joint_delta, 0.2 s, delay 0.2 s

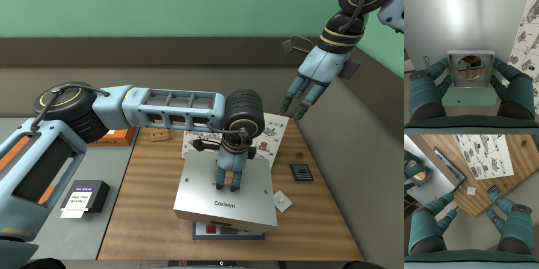R joints 120 55 -96 103 -69 104 -85, 443 -241 1266, 0 0 -100, 70 -71 0, 58, tips 18 -38 130, 19 37 131, -19 37 131, -19 -37 131. L joints 90 6 -87 104 -90 93 90, 333 -69 1113, 0 1 -100, 99 -15 0, 68, tips 19 41 130, 19 -43 131, -19 -43 131, -19 41 131. Torso joints 832. Base. Camera 131 -2 1526, 63 1 -78, 1 -100 0

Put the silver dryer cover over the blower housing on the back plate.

R500499500500500499501501t500500500i500501500m500501500r500499500 L419439395434403405595485t500470494i500547486m500547486r500455486 B500500500
